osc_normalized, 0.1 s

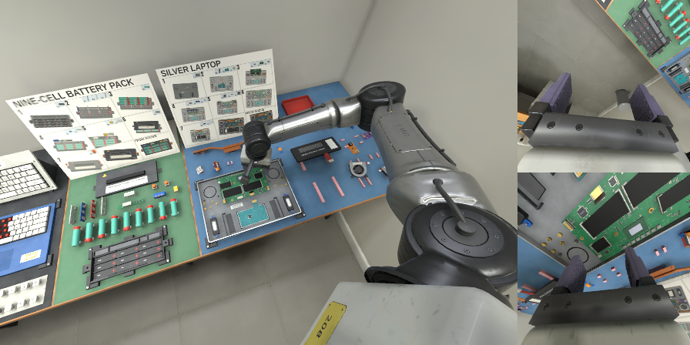R 443 -304 73, 0 0 -100, 84 55 0, 63. L 511 403 417, 0 0 -100, 0 -100 0, 94. Base. Head -48 62. Camera 203 -48 695, 31 -35 -88, -74 -67 0

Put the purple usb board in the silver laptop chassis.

[-0.052, -0.107, 0.010, -0.002, 0.005, -0.230, 0.50, 0.000, 0.000, 0.000, 0.000, 0.000, 0.000, -1.00, 0.000, 0.000, 0.000, 0.000, 0.000]
